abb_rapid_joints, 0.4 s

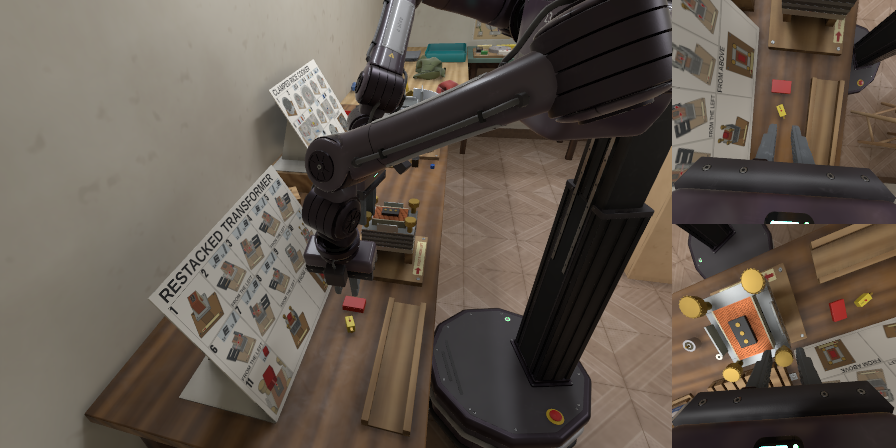R joints 109 -8 -129 83 -50 23 -147, 470 58 154, 0 0 -100, 51 86 0, 34. L joints 104 46 -131 84 -54 27 -156, 520 278 142, -7 -25 -96, -96 27 0, 20. Torso joints 790. Base. Camera 514 775 629, 3 -82 -57, -100 0 -6
T_ROB_R: MoveAbsJ [108.7,-7.9,-129.1,82.6,-50.3,23.1,-146.9], vmax, fine, tool0;
T_ROB_R: g_MoveTo 33.6;
T_ROB_L: MoveAbsJ [104.4,46.1,-131.1,83.9,-54.0,26.8,-155.9], vmax, fine, tool0;
T_ROB_L: g_MoveTo 19.7;
Set_torso [789.6];
Set_base [0.0,0.0,0.0];

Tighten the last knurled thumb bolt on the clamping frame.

T_ROB_R: MoveAbsJ [108.7,-8.0,-129.1,82.5,-50.3,23.2,-147.0], vmax, fine, tool0;
T_ROB_R: g_MoveTo 16.6;
Set_base [0.1,0.1,0.0];
